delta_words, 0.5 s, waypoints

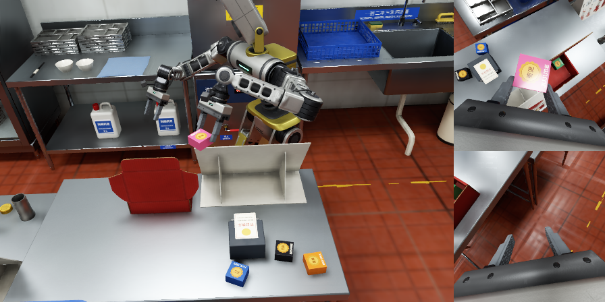R -396 913 1475, -38 84 -38, -71 0 71, 63. L -103 720 1023, -35 87 -36, -71 0 70, 59. Base. Camera 1867, -3 61 79, 100 5 0

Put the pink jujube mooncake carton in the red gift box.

R right 0 L left 121 down 62 away 78 tipaway 1 ccw 23 close 10 B500500500
